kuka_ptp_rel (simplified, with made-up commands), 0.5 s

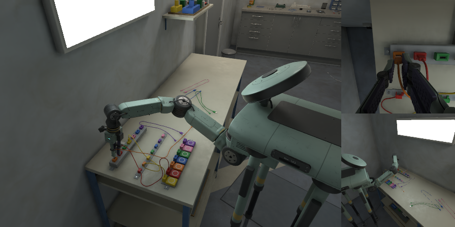R joints 3 112 -90 70 -69 91 51, 729 362 951, 3 10 -99, 31 -95 -9, 14. Torso joints 586. Base. Camera -64 833 1810, 53 -62 -57, -76 -65 -1

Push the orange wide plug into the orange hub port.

PTP_REL {A1 1.26, A2 -0.35, A3 0.19, A4 2.27, A5 -0.89, A6 -2.27, A7 0.82}
GRIP(5.7)
